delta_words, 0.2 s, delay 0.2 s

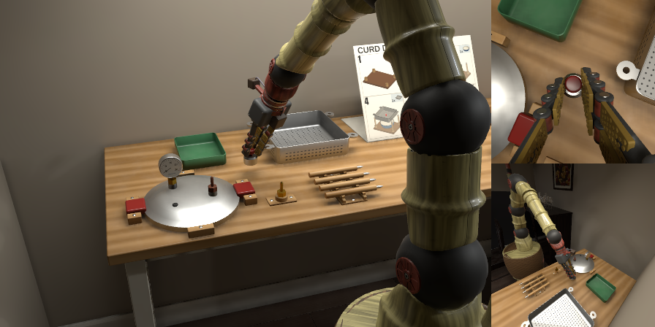R 5 580 1160, -30 88 36, 77 0 64, 22. Base. Camera 664, -1 48 88, 100 2 0

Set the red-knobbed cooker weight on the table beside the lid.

R down 14 near 1 tipaway 0 close 5 B500500500
